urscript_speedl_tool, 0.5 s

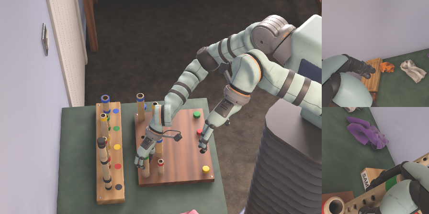R -70 1591 1062, -4 100 -4, -71 -5 -70, 21, tips 13 21 104, 20 54 105, 5 54 105. L 128 1071 803, 0 100 0, 69 0 73, 81, tips 13 10 103, 18 -89 104, 3 -90 105. Base. Camera 1668, -1 77 64, 100 1 0

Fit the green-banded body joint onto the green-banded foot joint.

speedl(in_tool([-0.079, -0.002, -0.178, 0.00, 0.00, 0.02]), a=5) # right
rq_move(237) # right
set_thumb([0.000, 0.003, -0.001]) # right
set_index([0.000, -0.002, -0.001]) # right
set_middle([0.000, -0.002, -0.001]) # right
speedl(in_tool([0.000, 0.000, 0.000, 0.00, 0.00, 0.00]), a=5) # left
rq_move(0) # left
set_thumb([0.000, 0.000, 0.000]) # left
set_index([0.000, 0.000, 0.000]) # left
set_middle([0.000, 0.000, 0.000]) # left
set_base([0.000, 0.000, 0.000])
